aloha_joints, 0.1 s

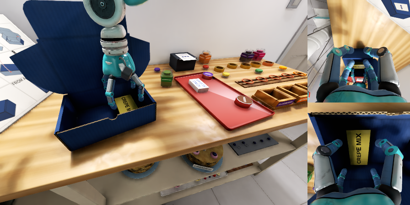R joints 90 27 -100 84 96 -64 25, 460 -60 70, 0 0 -100, 67 74 0, 99, tips 0 -56 123, 56 0 123, 0 56 123, -56 0 123. L joints 59 57 -52 107 87 -86 -74, 444 215 161, 0 -22 -98, 67 72 -16, 36, tips 0 25 123, 24 0 123, 0 -25 123, -24 0 123. Torso joints 529. Base. Head -23 39. Camera 155 -33 274, 72 -30 -63, -39 -92 0
[1.037, 1.001, -0.913, 1.867, 1.523, -1.506, -1.295, 0.28, 0.000, 0.025, 0.123, 0.024, 0.000, 0.123, 0.000, -0.025, 0.123, -0.024, 0.000, 0.123, 1.576, 0.472, -1.739, 1.471, 1.672, -1.111, 0.439, 0.79, 0.000, -0.056, 0.123, 0.056, 0.000, 0.123, 0.000, 0.056, 0.123, -0.056, 0.000, 0.123, 0.529, 0.000, 0.000, 0.000, -0.398, 0.681]

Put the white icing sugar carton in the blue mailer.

[1.032, 0.996, -0.919, 1.865, 1.514, -1.500, -1.295, 0.29, 0.000, 0.025, 0.123, 0.025, 0.000, 0.124, 0.000, -0.025, 0.123, -0.025, 0.000, 0.123, 1.626, 0.579, -1.720, 1.571, 1.709, -1.143, 0.444, 0.79, 0.000, -0.056, 0.123, 0.056, 0.000, 0.123, 0.000, 0.057, 0.123, -0.056, 0.000, 0.123, 0.533, 0.000, 0.000, 0.000, -0.397, 0.681]
